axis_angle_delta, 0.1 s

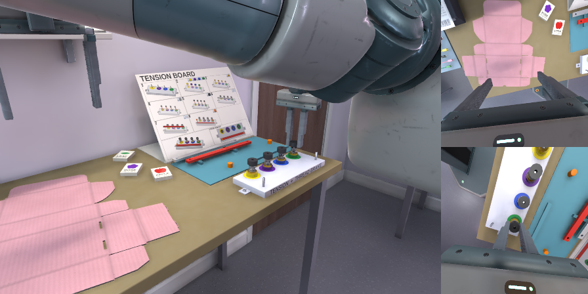R 458 -184 65, 0 0 -100, 96 30 0, 27. L 471 473 271, 0 0 -100, 0 -100 0, 128. Base. Camera -106 539 380, 75 -56 -35, -60 -80 0

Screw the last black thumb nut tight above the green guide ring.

right position: 0.0 0.0 -0.2; rotation: -0.01 0.01 -1.00 9.2; gripper: 0.1
left position: 0.0 0.0 0.0; rotation: 0.61 -0.79 -0.01 0.1
base: 0.0 0.0 0.0
